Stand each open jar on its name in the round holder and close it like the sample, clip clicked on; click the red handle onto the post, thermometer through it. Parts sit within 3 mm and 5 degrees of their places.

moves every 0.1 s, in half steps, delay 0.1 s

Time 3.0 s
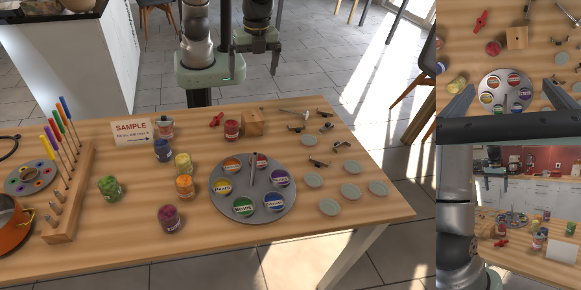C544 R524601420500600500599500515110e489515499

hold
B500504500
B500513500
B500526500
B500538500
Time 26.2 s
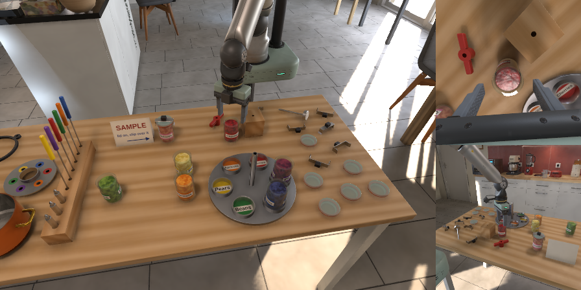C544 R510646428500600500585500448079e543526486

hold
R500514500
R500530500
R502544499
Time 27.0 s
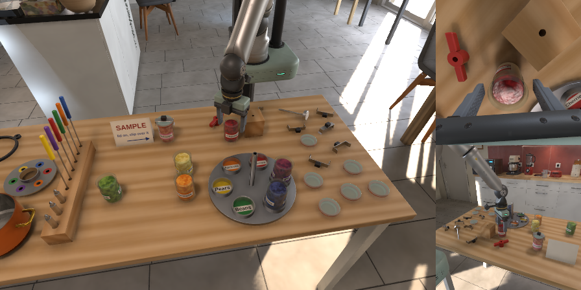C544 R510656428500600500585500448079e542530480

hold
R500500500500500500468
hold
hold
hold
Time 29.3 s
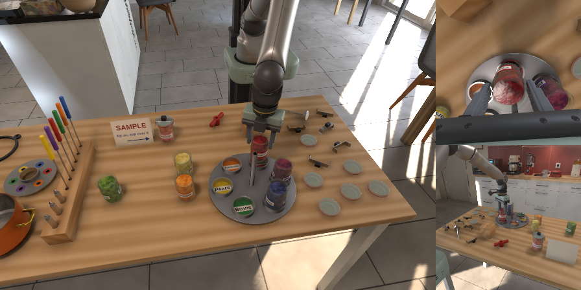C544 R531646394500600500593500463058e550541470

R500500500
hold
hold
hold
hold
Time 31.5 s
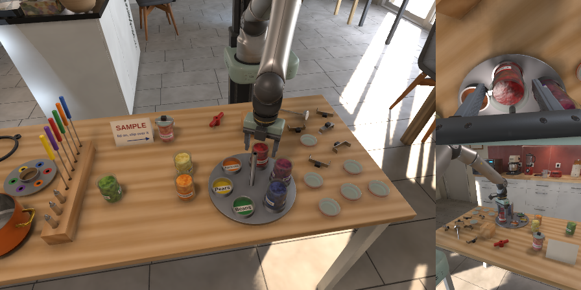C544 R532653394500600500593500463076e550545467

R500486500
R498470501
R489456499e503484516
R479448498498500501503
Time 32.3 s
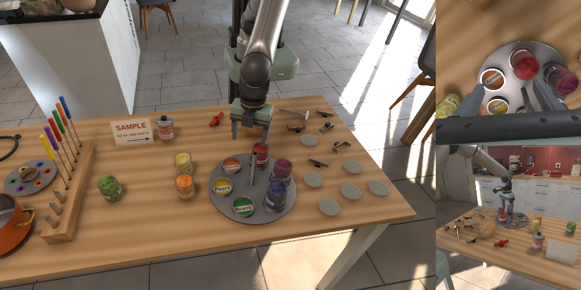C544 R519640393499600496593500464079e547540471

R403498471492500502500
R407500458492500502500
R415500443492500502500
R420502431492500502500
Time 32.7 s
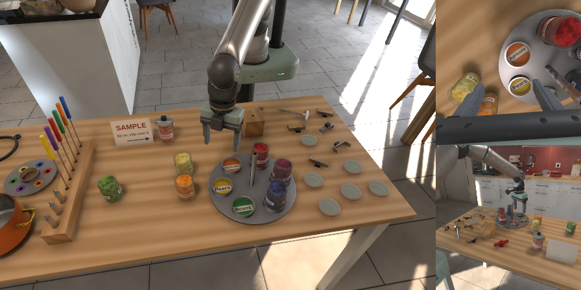C544 R498639385497600492593500464079e536544466

R423508427493500504500
R426514431493500504500
R434520441492500502500
R445522456494500502500
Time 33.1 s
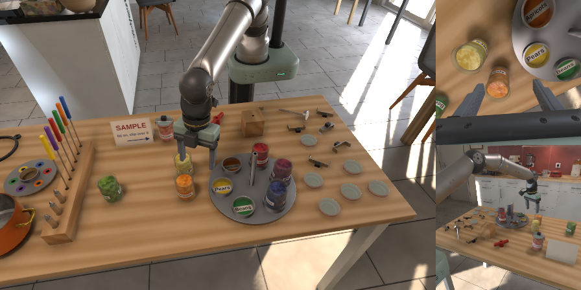C544 R481641370495599487593500464079e524560457

R461520470494500502500
R476516482
R487508491
R494504495
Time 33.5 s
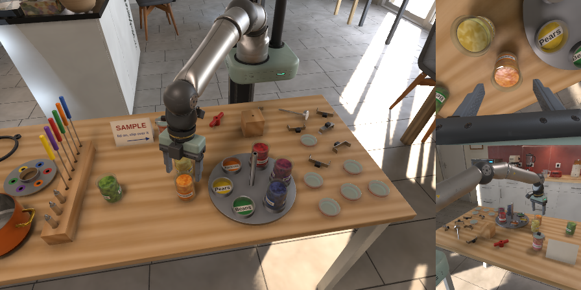C544 R474645364494599484593500464079e516571454

R497500499
hold
hold
hold
R500514500
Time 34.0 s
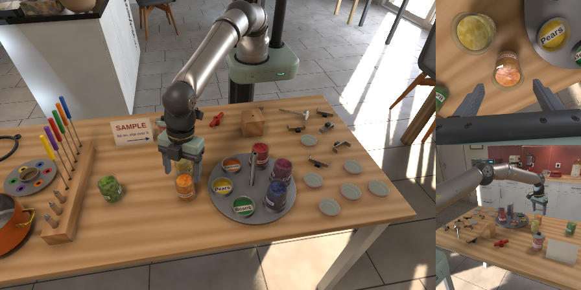C544 R473645364494598484593500464079e516572453

R500530500
R500546500
R498548501
R498532501
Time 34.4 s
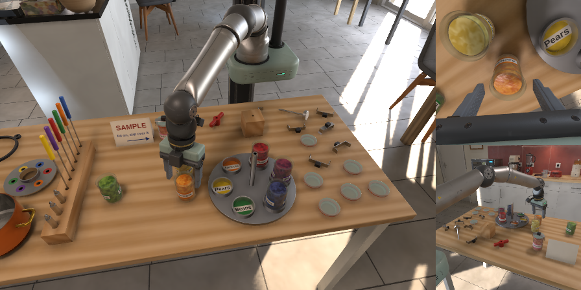C544 R473653364494599484593500464079e515575453

R500512500
hold
hold
R500500500500500500468
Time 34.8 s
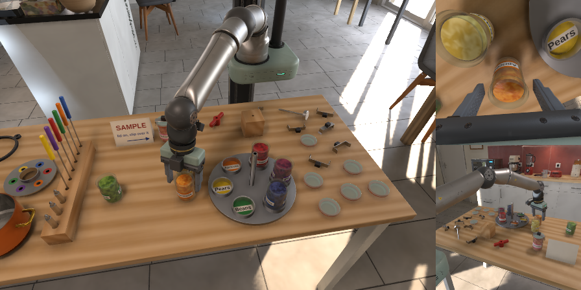C544 R473656364494598484593500464079e515577452

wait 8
R498502501
hold
hold
R503490503
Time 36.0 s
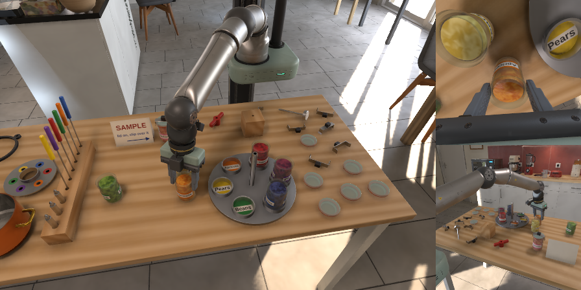C544 R473656364494598484593500464057e515577452

R508478506
R521462514
R535452525
R550450535e551422524
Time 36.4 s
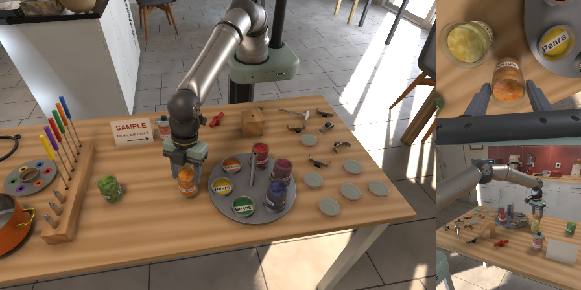C544 R476651366494598484593500464057e517571454

R561456542
R569470548
R573484553
R575498552
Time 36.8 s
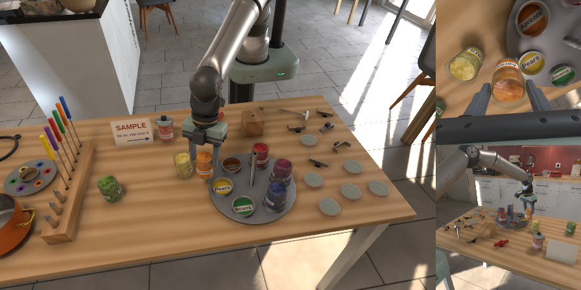C544 R490643376494598483593500464057e529554460

R570508550
R559514540
R547514531
R532510523
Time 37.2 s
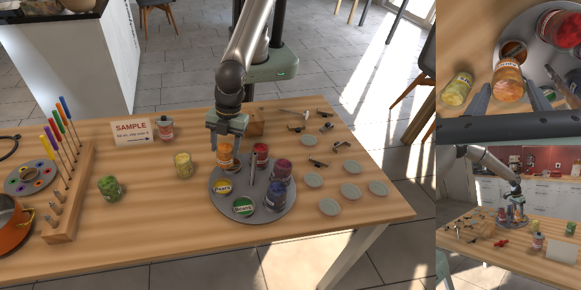C544 R504645386494598484593500464057e539543467

R519506515
R511504507
hold
hold
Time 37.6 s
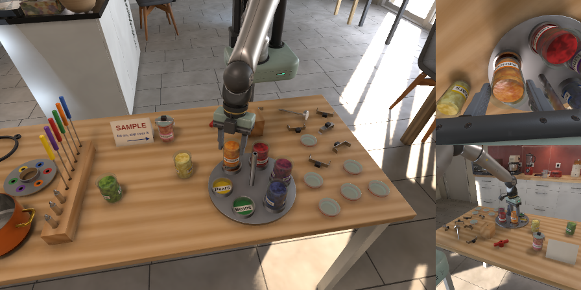C544 R508647389494598484593500464057e542541469

hold
R500504500
R502510499
R502520499
R500526500
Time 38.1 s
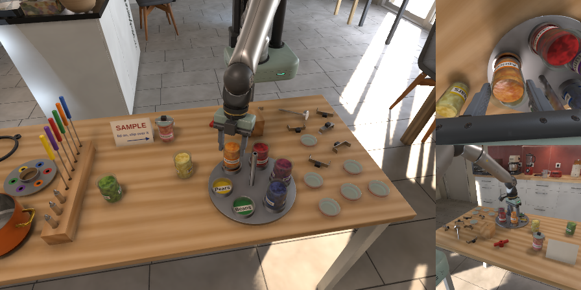C544 R508648389494598484593500464057e542542469

R499522503
R501514502
hold
hold
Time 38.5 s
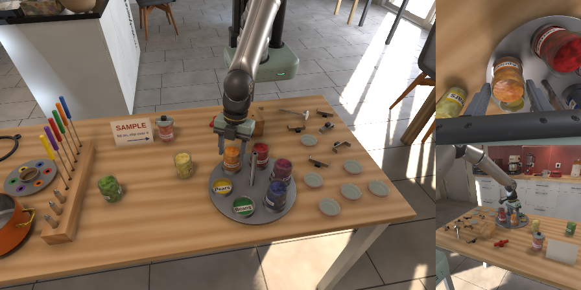C544 R508653389494598484593500464057e541544467

hold
R500500500500500500519
hold
hold
hold
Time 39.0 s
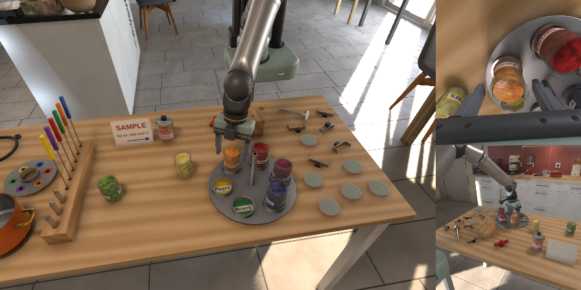C544 R508653389494598484593500464076e541544467

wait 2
R500488500
R499472498
R493456498502498499500
R483450499504496499503
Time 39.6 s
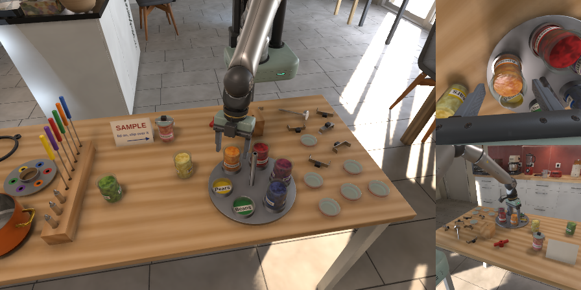C544 R508649389494599484593500464076e541542468

R462456499506494498500
R443466497508492498500
R424482496510492497500
R411494496510490497500
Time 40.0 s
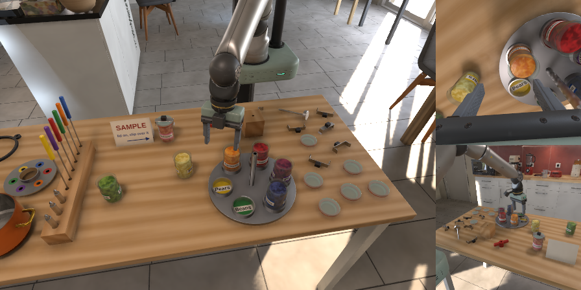C544 R498640388496599489595500469079e536541469

R408508495511488496500
R412518494510488497500
R424524496508492498500e452552473
R439522498508494498500
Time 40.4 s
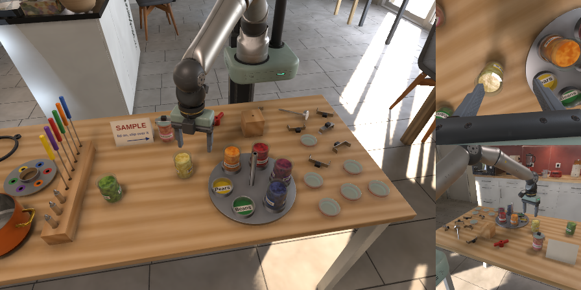C544 R479642387499600496597500477079e523550463

R459518496506494498500
R474512498
R487506500
R496502499500500500500
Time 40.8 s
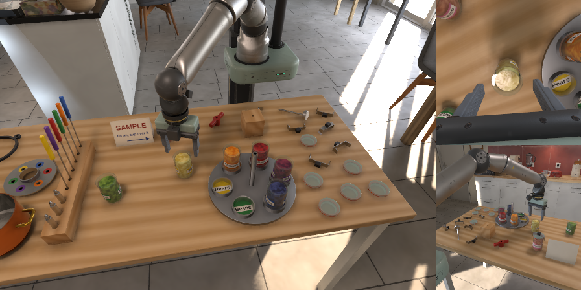C544 R470645387500600500598500480079e516558460

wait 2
R500500500
hold
R500504500
R500516500
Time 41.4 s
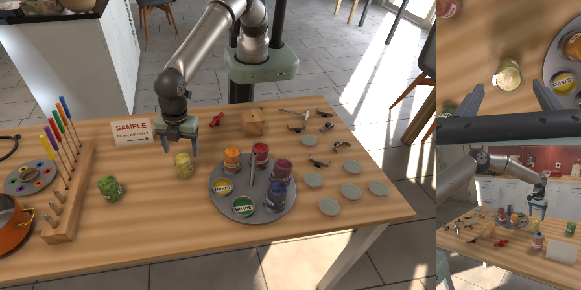C544 R470646387500600500598500480079e516559460

R500530500
R500544500
R500548500
R500532500
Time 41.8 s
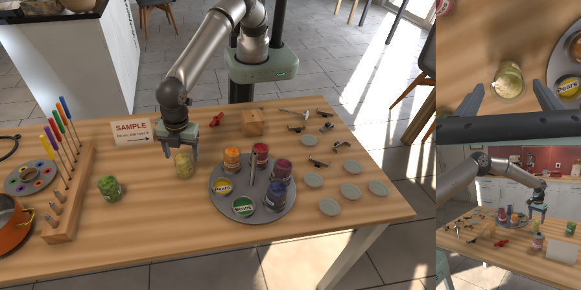C544 R470653387500600500598500480079e515562458

R500514500
hold
hold
R500500500500500500467
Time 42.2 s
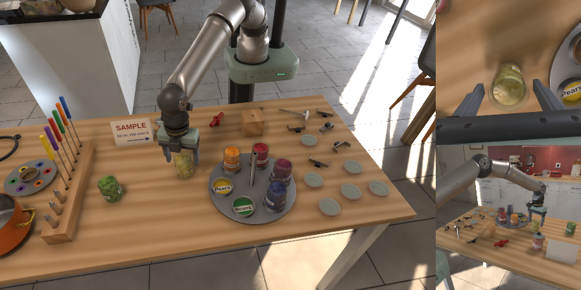C544 R470656387500600500598500480079e515564458

hold
hold
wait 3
R504488499
R509474495
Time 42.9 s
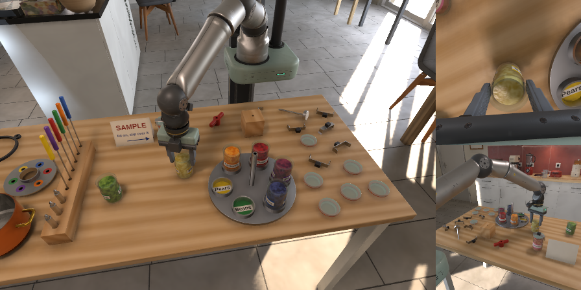C544 R470656387500600500598500480057e515564458

R525458486
R538448476
R556452466
R567462458
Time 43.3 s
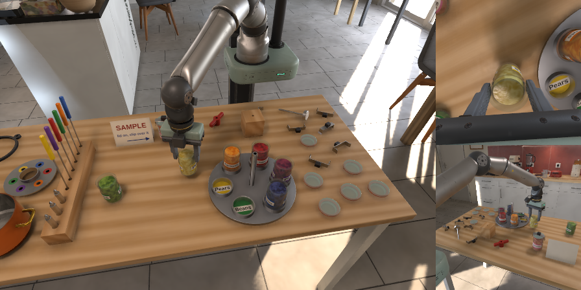C544 R475648384500600500598500480057e518561458

R574480454
R574498454
R565510461
R554516466
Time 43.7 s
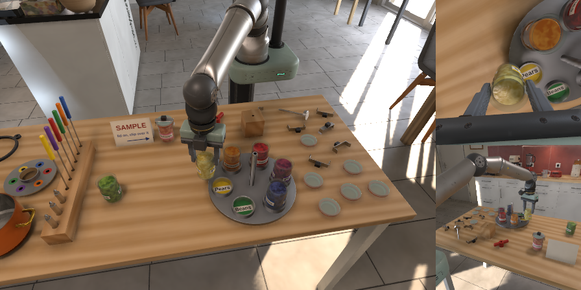C544 R491644374500600500598500480057e524564455

R539512477
R525508486
R510504493
R503502497
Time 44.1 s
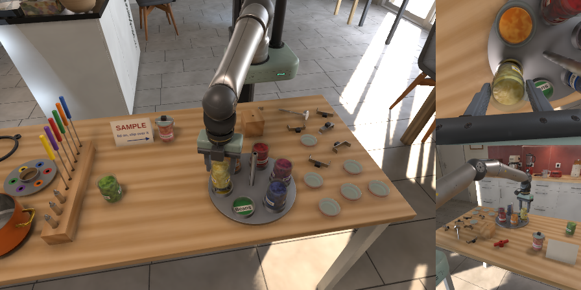C544 R500646369500600500598500480057e528569453

hold
R500498500
hold
R500498500
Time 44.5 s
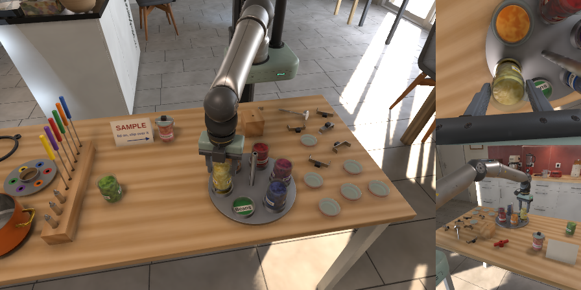C544 R501647368500600500598500480057e528569452

hold
R500504500
R500510500
R503520501
R501526502
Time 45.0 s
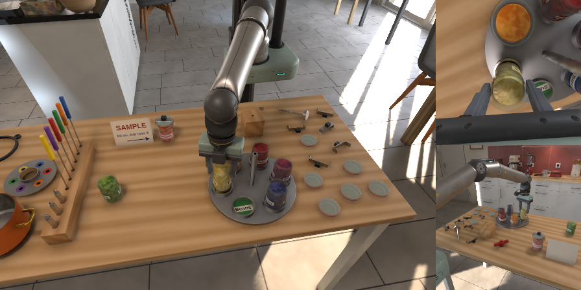C544 R501649368500600500598500480057e528570452

R500524500
R500514500
R500504500
R500500500
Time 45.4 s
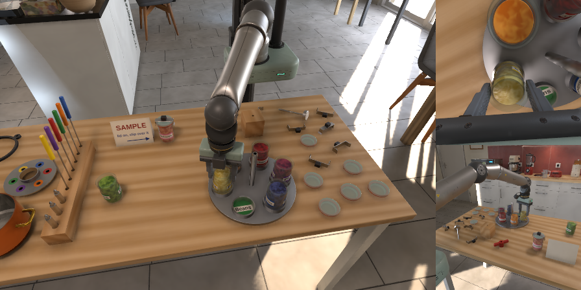C544 R501653368500600500598500480057e528572451

hold
hold
R500502500500500500519
hold
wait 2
